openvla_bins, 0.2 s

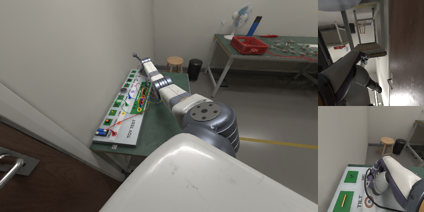R -162 -312 955, -52 37 77, 37 -71 59, 1, tips 19 35 106, 18 57 108, 6 45 63, -10 42 56, -22 41 51. L -194 672 332, -45 -88 -16, -29 31 -91, 96, tips 15 12 123, 21 -106 124, 4 -106 125, -13 -107 122, -28 -104 102. Base. Head -55 48. Camera 1291, 0 -67 -74

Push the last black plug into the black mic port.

128 131 130 128 128 128 0 128 128 128 128 128 128 128 128 128 128 128 128 128 128 128 128 128 128 128 128 128 255 128 128 128 128 128 128 128 128 128 128 128 128 128 128 128 128 128 128 128 128
